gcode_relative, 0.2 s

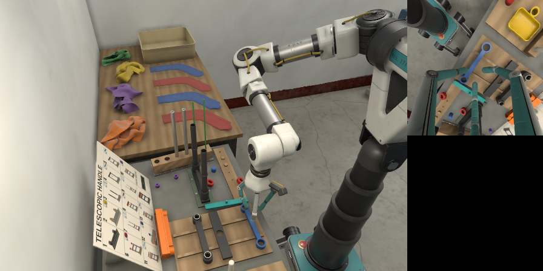R 398 39 119, 0 -1 -100, 97 23 -1, 40, tips 0 -27 199, 23 13 200, -23 13 200. Base. Camera 610 594 951, -6 -76 -65, -100 10 -2

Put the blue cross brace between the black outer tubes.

G91 G1 X0.4 Y-0.2 Z-24.2 A-0.1 B0.1 C-2.6 S39.9
